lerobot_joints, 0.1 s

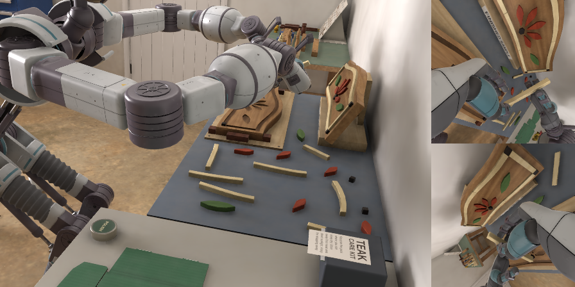R joints 126 35 -84 96 101 -38 131, 831 136 217, 0 100 0, 50 0 -86, 10, tips 22 43 153, 33 74 154, 9 73 154. L joints 121 70 -82 106 128 -47 94, 754 205 179, 0 -100 -2, -51 -1 86, 30, tips 21 -33 153, 33 -83 155, 9 -83 155. Torso joints 274. Camera 721 -1272 609, -9 89 -44, 99 12 6
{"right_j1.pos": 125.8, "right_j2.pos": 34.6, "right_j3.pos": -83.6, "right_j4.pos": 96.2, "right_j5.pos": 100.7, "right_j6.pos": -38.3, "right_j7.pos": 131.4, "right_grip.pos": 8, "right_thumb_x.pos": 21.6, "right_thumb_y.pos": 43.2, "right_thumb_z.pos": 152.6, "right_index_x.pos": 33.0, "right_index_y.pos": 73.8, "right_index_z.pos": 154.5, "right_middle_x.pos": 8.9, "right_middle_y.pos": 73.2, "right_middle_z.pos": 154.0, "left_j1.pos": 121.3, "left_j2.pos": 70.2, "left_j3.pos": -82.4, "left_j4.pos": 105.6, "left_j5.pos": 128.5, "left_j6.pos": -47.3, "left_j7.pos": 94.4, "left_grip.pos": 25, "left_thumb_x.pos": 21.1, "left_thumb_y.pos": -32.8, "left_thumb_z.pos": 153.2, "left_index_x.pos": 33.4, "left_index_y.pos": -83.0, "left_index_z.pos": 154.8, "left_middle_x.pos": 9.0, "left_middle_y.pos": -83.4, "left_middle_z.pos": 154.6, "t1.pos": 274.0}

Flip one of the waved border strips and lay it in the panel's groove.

{"right_j1.pos": 125.9, "right_j2.pos": 34.6, "right_j3.pos": -83.6, "right_j4.pos": 96.3, "right_j5.pos": 100.7, "right_j6.pos": -38.3, "right_j7.pos": 131.5, "right_grip.pos": 0, "right_thumb_x.pos": 21.8, "right_thumb_y.pos": 48.2, "right_thumb_z.pos": 151.4, "right_index_x.pos": 32.6, "right_index_y.pos": 71.0, "right_index_z.pos": 153.7, "right_middle_x.pos": 8.8, "right_middle_y.pos": 69.8, "right_middle_z.pos": 152.9, "left_j1.pos": 121.9, "left_j2.pos": 66.6, "left_j3.pos": -81.9, "left_j4.pos": 102.7, "left_j5.pos": 127.2, "left_j6.pos": -47.7, "left_j7.pos": 96.1, "left_grip.pos": 25, "left_thumb_x.pos": 21.2, "left_thumb_y.pos": -32.7, "left_thumb_z.pos": 153.2, "left_index_x.pos": 33.4, "left_index_y.pos": -83.1, "left_index_z.pos": 154.8, "left_middle_x.pos": 9.0, "left_middle_y.pos": -83.4, "left_middle_z.pos": 154.6, "t1.pos": 273.8}
